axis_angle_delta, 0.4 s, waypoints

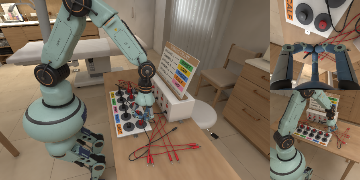R 378 -246 101, -9 -20 -98, 98 -17 -6, 8, tips 0 -13 132, 9 4 130, -11 7 132. Base. Camera 232 -704 612, 18 80 -57, 97 -24 -2

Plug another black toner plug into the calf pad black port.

position: -6.6 3.0 -1.3; rotation: -0.78 0.60 0.16 21.7; gripper: 0.0; thumb: 0.0 0.5 -0.3; index: 0.0 0.0 0.0; middle: 0.4 -0.7 -0.5
base: 0.0 0.0 0.0
